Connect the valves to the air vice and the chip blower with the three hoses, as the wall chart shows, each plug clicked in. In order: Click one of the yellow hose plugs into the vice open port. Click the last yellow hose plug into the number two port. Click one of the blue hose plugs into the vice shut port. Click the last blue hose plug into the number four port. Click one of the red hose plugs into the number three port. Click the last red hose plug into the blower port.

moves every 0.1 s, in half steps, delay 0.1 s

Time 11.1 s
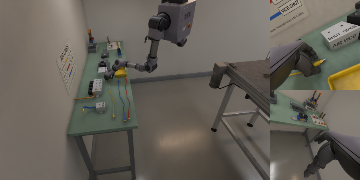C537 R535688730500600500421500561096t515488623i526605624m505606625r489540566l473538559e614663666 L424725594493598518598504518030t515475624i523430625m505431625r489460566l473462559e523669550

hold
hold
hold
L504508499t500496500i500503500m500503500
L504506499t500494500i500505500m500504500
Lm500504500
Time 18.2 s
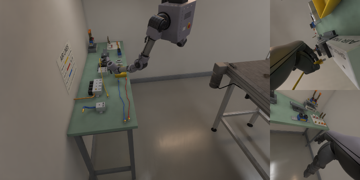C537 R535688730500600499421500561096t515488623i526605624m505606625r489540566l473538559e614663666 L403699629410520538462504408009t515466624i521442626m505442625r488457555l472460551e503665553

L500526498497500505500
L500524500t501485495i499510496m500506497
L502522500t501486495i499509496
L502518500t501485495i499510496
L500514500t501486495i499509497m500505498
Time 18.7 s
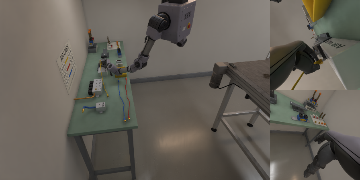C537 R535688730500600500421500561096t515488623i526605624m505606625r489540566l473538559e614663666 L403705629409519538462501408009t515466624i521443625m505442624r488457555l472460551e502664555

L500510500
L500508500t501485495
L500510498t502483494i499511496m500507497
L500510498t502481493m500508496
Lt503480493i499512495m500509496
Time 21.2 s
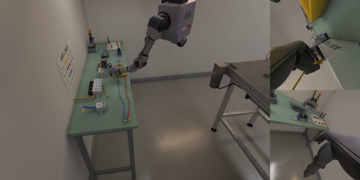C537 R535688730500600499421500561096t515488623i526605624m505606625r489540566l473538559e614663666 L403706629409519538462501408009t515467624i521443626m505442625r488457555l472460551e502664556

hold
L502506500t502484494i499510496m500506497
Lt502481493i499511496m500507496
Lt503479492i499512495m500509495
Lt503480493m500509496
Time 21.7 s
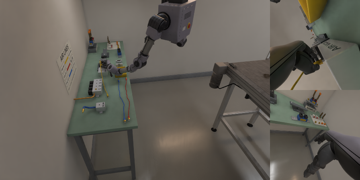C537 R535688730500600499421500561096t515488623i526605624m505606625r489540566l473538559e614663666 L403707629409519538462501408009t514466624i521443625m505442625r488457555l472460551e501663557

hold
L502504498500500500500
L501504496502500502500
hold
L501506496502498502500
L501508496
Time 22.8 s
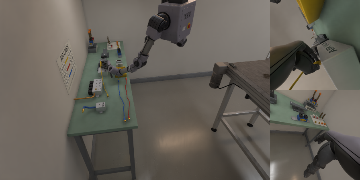C537 R535688730500600499421500561096t515488623i526605624m505606625r489540566l473538559e614663666 L403708629409516538462503408008t514466624i521443625m505442625r488457555l472460551e501663558

L503512493
hold
hold
Lt506475490i499514495m500511495
L501512492t508461479i498521490m500518490r500501501
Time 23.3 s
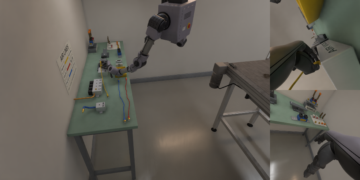C537 R535688730500600499421500561096t515488623i526605624m505606625r489540566l473538559e614663666 L403708629409516538462503408008t514466624i521443625m505442624r488457555l472460551e501663558

L503516490t509455473i498525487m500521488
L504522489497500496500i498526486m500521487
L506526487t509456473m500522487
L508532485495498495500t508456472i498525487r500499499
L510534482
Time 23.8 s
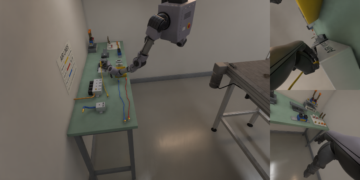C537 R535688730500600500421500561096t515488623i526605624m505606625r489540566l473538559e614663666 L403709629409516539461504408007t514465624i521443625m505442624r488458556l472460551e501663558

L512534482493498495500
L510534482
L506532483
L504524487495498497500
L503512492496498501500
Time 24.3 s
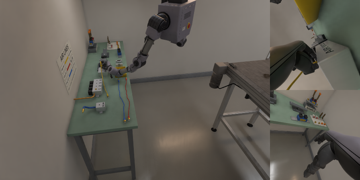C537 R535688730500600500421500561096t515488623i526605624m505606625r489540566l473538559e614663666 L403710628409517538462504408007t513464623i521442626m505441625r488457555l472460551e501663558

L499502496498498500500
L498496498498500500500
L496496499
hold
L498496498500500502500
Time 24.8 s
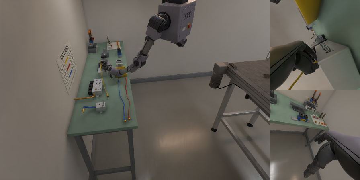C537 R535688730500600499421500561096t515488623i526605624m505606625r489540566l473538559e614663666 L403709629409517538462503408007t514464623i521442626m505441625r488457555l472460551e500663558

hold
hold
R484496502498504502500t500502501i500499501m500498500 Lt505466483i498520491m500517491
R465490507497508507500t500505501i500495501m500495500 Lt501487496i499507498m500506498
R437480511495514509500t500508501i499492501m500492500 Lt500501500i500499500m500499500
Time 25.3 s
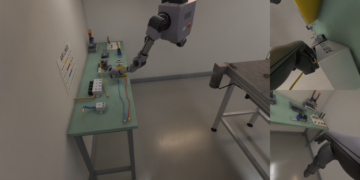C537 R534687730500600499421500562096t515488623i526605625m505606625r489540566l473538559e613663666 L403709628409516538462503408007t514464623i521442626m505441625r488457555l472460551e500663558

R417472512496520511500t500509501i499492500m500490500 L500498500
R400464509494520513500t500510500i500495498m500489500 L504498497
R395458503494518513500t500510500i500497498m500489500 L513500494t499500500i500500499m500499500
R403454498494514511500t500511500i500496499m500489500 L529500488t500502500i500498500m500497500
R410456493494512511500t500511500i499493500m500490500 L542498484t500506500i501493500m500493500r500501503l500501502
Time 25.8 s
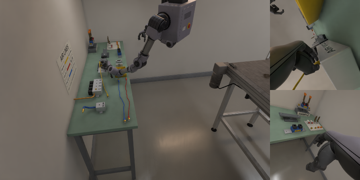C537 R510678732488599494433496574071t515504624i525592625m505589625r489540566l473538559e587664663 L404708628409516538462503408011t514466624i522440625m505440625r488457555l472460551e502663557

R434464493495508507500t500511500i499490500m500489500 L552486482504498499500t500509500i501491500m500491500r500501505l500501504
R459476494497506505500t500510500i499489500m500489500 L555472486508496497500r500501505l500501504
R479488497t500510500i499489500m500489500 L554454494515494494500t501504501m500497500r500501505l500501505
Rt500508500i499489500m500495500 L549440501523492493500r500501505l500501504
Rt500502500i500495500m500496500 L541428502531490489500r500502504l500501503
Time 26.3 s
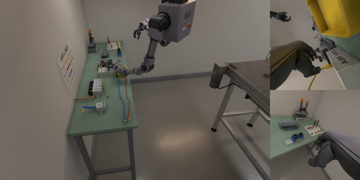C537 R496671730483598491438496578039t515520625i523576625m505572625r489540566l473538559e570659662 L417701625408516536465511407029t515475624i522431625m505430625r488458562l473462557e517668548

Rt500503500i500495500 L532422497532488487500r500501503
Rt500504499m500497499 L517420481532486487500l500500501
Rt500501500i500499500m500499500 L507416465531486487500r500500501
Rt500503500i500498500m500498500 L492420449526488486500
Rt500499500i500499500m500501500 L481420436522488487500
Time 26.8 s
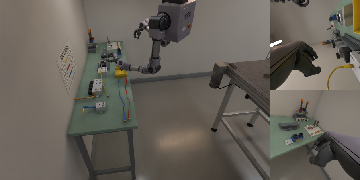C537 R497671730483598491438496578030t515525624i523570625m505569625r489540566l473538559e570659662 L423680620406518530479540411030t515475625i522431625m505430625r489460566l473462559e530670544

Rm500501500 L465428426516490488500
L456438423510492488500
L446446421504492489500
L438456420500492488500
L434466421497490482500
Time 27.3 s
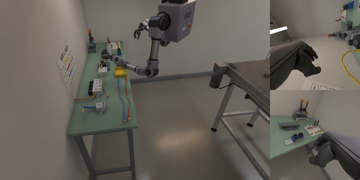C537 R497671730483598491438496578030t515524624i522569625m505569625r489540566l473538559e570659662 L413664599407526526491551415030t515475625i522431625m505430625r489460566l473462559e523667525

L432474421497488480500
L434484423497486476500
L441496428498484472500
L454510436502482469500
L468522446504480469500
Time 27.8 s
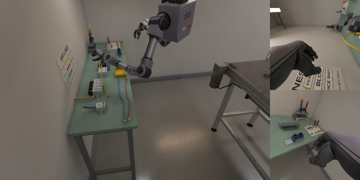C537 R496671730482598491438496578030t515524624i522569625m505569625r489540566l473538559e570659662 L397660579413547516511550414030t515475625i522431625m505430625r489460566l473462559e507655504

L483534454505480467500
L496540462507482467500
L508548471510482468500
L517552477510484468500
L524554482510486468500
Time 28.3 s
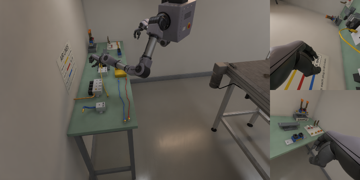C537 R497671730483598491438496578030t515524624i522569625m505569625r489540566l473538559e570659662 L396671568428569508539549422030t515475625i522431625m505430625r489460566l473462559e504649497

L526550486510488470500
L521538491507490479500
L515526494504494485500
L508514497503496492500
hold
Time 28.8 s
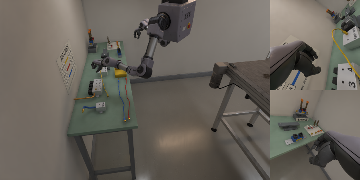C537 R497671730483598491438496578030t515524624i522569625m505569625r489540566l473538559e570659662 L402682566443582507555545429030t515475625i522431625m505430625r489460566l473462559e507650497

L500500500500500500500
hold
hold
B500501504
B499501511
B498502520
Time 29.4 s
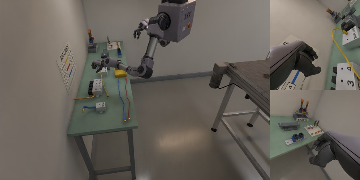C537 R496671730483598491437496578030t515524624i522569625m505569625r489540566l473538559e570659661 L402682565444582507556544430030t515475625i522431625m505430625r489460566l473462559e508650496

B498503529
B498504536
B497505543
B496505550
B496506558
